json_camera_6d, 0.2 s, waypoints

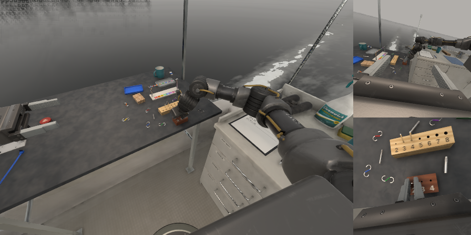R -2 -8 787, -28 33 90, 83 -40 40, 10. L -379 -14 415, 86 -31 41, 50 62 -61, 110. Base. Camera 549, 0 -71 -71
{"right": {"position": [-0.002, -0.008, 0.787], "rotation": [-0.490, -0.858, 0.157, 0.825, -0.398, 0.401], "gripper": 0.010}, "left": {"position": [-0.379, -0.014, 0.415], "rotation": [0.065, -0.726, -0.685, 0.504, 0.616, -0.605], "gripper": 0.110}, "base": [0.000, 0.000, 0.000]}

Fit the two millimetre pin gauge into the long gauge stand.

{"right": {"position": [-0.002, -0.008, 0.787], "rotation": [-0.490, -0.858, 0.157, 0.825, -0.398, 0.402], "gripper": 0.007}, "left": {"position": [-0.379, -0.014, 0.414], "rotation": [0.065, -0.725, -0.685, 0.504, 0.617, -0.605], "gripper": 0.110}, "base": [0.000, 0.000, 0.000]}
